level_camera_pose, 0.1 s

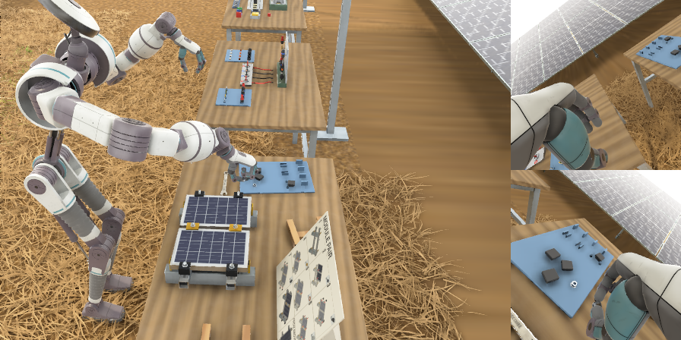R -22 1152 1604, 0 100 -1, 96 0 26, 2, tips 25 43 133, 27 73 136, 9 56 78. L -298 942 2272, 1 100 0, -100 1 3, 40, tips 21 -28 153, 33 -89 155, 9 -88 155. Base. Camera 1232, 1 56 83, 100 -2 0
R494788651500600499596500526002t500500500i500500500m500500500 L425735818501600500400501503040t500500500i500500500m500500500 B500500500

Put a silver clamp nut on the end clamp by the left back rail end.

R495786649500600500588500547000t501505498i501495498 L426736818500600501400500503040
